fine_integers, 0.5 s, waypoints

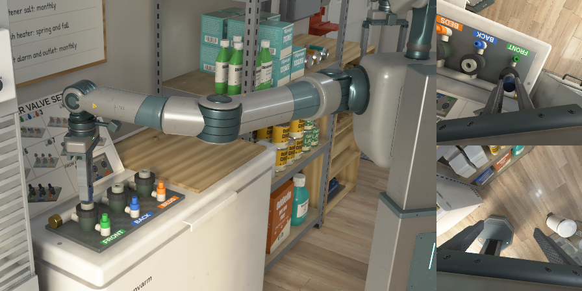R 504 -140 1162, 0 0 -100, 0 -100 0, 128. L 8 912 965, 0 0 -100, -95 30 0, 27. Base. Camera -1382 915 1691, 89 -22 -40, -23 -97 4
50372,-13992,116196,31402,-15,-32,12800,827,91190,96459,-18553,25336,40,2686,0,0,0

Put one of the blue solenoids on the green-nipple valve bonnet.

50357,-14002,116188,31415,-15,-42,12800,750,91058,96518,-22116,22339,30,3897,4,-13,-1
